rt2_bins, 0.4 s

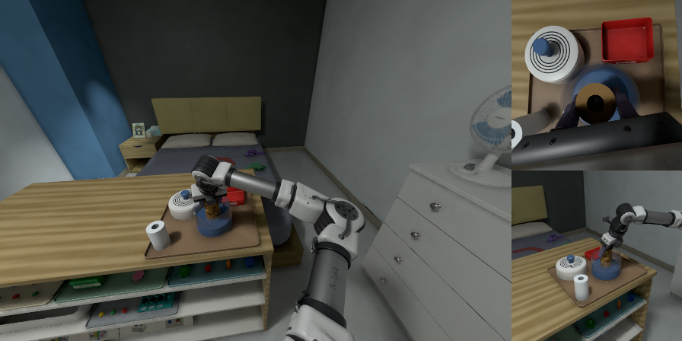R 729 280 117, 39 23 -89, 50 -87 0, 54. Camera 260 17 555, 85 16 -50, 18 -98 0

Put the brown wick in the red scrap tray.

0 127 127 161 127 127 128 136
